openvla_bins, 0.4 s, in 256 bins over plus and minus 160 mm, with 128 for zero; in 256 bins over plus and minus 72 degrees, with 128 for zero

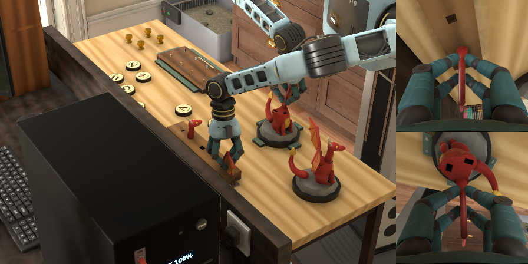R 271 -105 1974, 9 70 71, -79 -39 48, 2, tips 19 -8 129, 19 10 129, -19 7 130, -19 -6 130. L 77 83 1820, 6 92 39, 96 -16 23, 3, tips 18 9 130, 19 -10 130, -19 -7 131, -19 6 130. Base. Camera 1931, -1 -82 -57

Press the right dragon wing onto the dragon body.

128 123 124 128 128 128 0 128 128 127 128 128 128 128 128 129 128 128 128 128 117 120 128 128 128 0 128 123 123 128 132 118 128 132 118 128 124 118 128 128 128
